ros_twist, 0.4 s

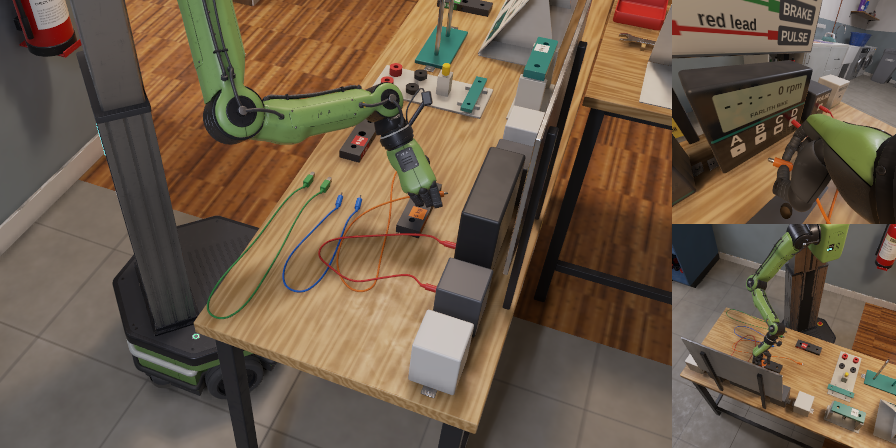R 406 -509 63, 43 -5 -90, -22 -98 -5, 1, tips 18 35 105, 19 57 108, 7 45 65, -10 42 57. Base. Camera -172 -1403 1042, 27 65 -71, 93 -38 0

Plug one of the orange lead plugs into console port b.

twist: {linear: {x: -0.007, y: -0.012, z: -0.005}, angular: {x: 0.13, y: -0.02, z: -0.66}}
gripper: {position: 0.000}
thumb: {thumb_x: 0.000, thumb_y: 0.000, thumb_z: 0.000}
index: {index_x: 0.000, index_y: 0.000, index_z: 0.000}
middle: {middle_x: 0.000, middle_y: 0.000, middle_z: 0.000}
ring: {ring_x: 0.000, ring_y: 0.000, ring_z: 0.000}
cmd_vel: {linear: {x: 0.000, y: 0.000}, angular: {z: 0.000}}
